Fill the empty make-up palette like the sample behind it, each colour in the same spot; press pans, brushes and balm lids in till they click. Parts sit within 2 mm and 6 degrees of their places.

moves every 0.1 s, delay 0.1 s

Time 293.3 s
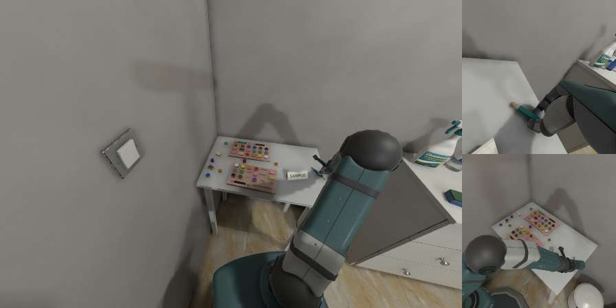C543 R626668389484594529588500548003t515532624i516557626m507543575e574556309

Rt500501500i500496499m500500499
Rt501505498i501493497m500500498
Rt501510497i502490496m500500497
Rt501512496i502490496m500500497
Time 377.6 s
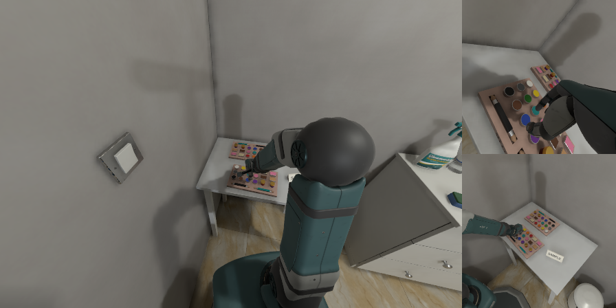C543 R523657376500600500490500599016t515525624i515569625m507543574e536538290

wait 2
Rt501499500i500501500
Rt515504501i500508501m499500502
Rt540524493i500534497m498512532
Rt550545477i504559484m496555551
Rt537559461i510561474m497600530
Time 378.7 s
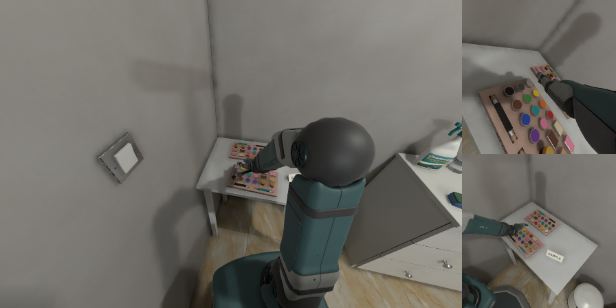C543 R523657376500600500490500599027t560601575i525638603m504649606e536538290

Rt498485510i492464523m499455520
Rt489472513i492429527m500413501
Rt477460508i495419514m502409464
Rt468458496i499446503m502441454
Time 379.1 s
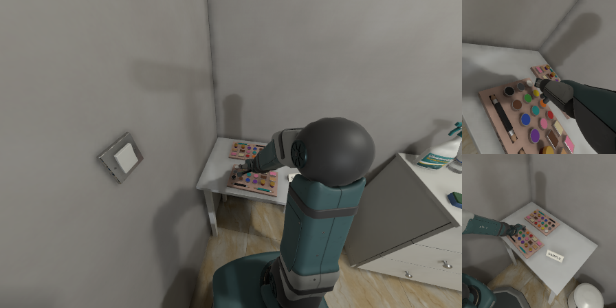C543 R523657376500600500490500599000t551584587i517592628m504581622e536538290

Rt477469493i500475497
Rt487482495i499495499
Rt494494498m501499493
R500501500t497497499i500497499
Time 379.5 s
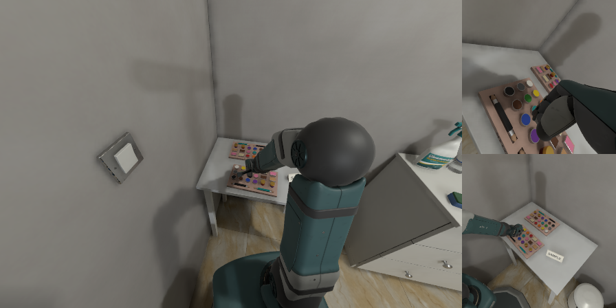C543 R523657376500600500490500599000t525547582i516554626m506544580e536538290

R500508500t497497499i501497499
R500516500i501495499
R500514501t499499499
R500508500
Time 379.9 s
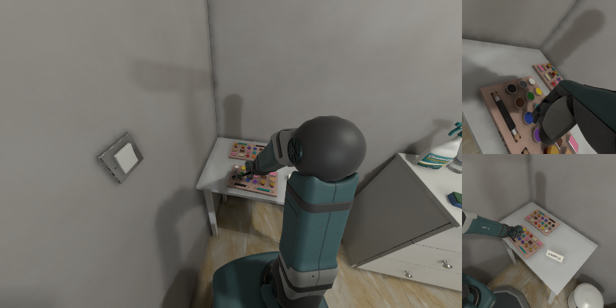C543 R523661376500600500490500599000t521544581i517550625m507543575e536539293

R500505500
R500507500
R500514500
R500520499
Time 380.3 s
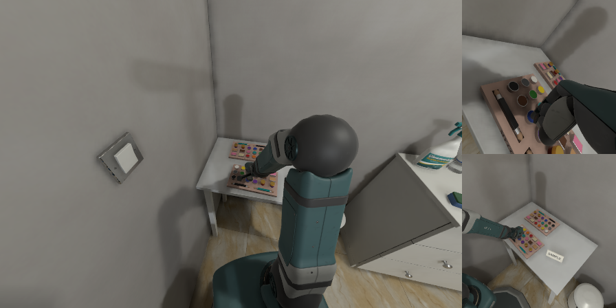C543 R523664376500600500490500599000t521544580i518545624m507543575e535540296

R500521498i499502501
Ri499503501
Ri499505502
Ri499507503
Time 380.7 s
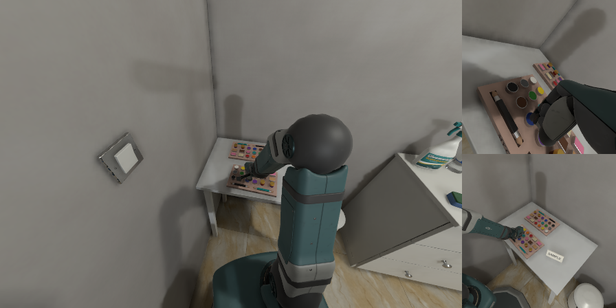C543 R523664378499600502490498599000t521544580i519540621m507543575e534541298

R500517493
R500504494i498512504
R497492493498499499500i498513504
R480490485500494499500i498509503
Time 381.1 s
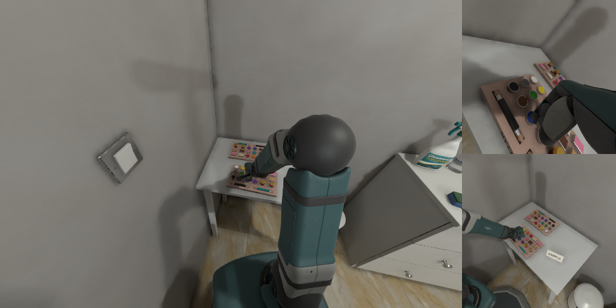C543 R523663376500600500490500599000t521544580i518546624m507543575e535540296

R466494477500490500500i499504501
R474504482500493500500i500499500
R489511494500497500500
R497518500
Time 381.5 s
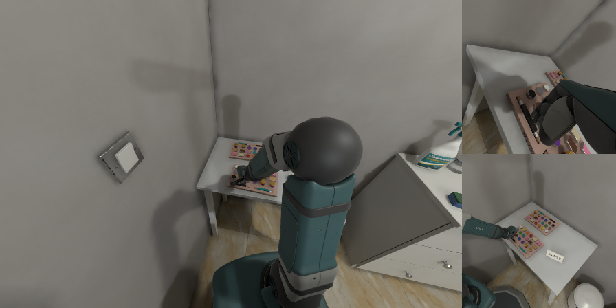C543 R514663369500600500480500598000t521544580i517549625m507543575e533538291

R499520500i500499500
R499520497
R500520495i499505502
Ri499507503
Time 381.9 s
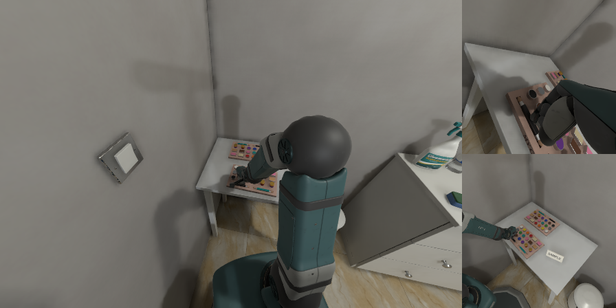C543 R512665371499600502480497598000t521544580i518542622m507543575e532540295

R499520494i499508503
R499517495i498509503
R499504495i498509503
R499491498i499508503
R502489516499501499500i499507502
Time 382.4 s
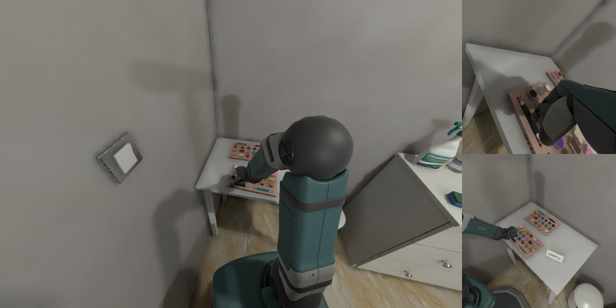C543 R512664370500600501480499598000t521544580i517546624m507543575e532539293

R505494531500502500500i500501500
R504503525500502500500i500498499
R502509509i500496499
R501515500i501496499
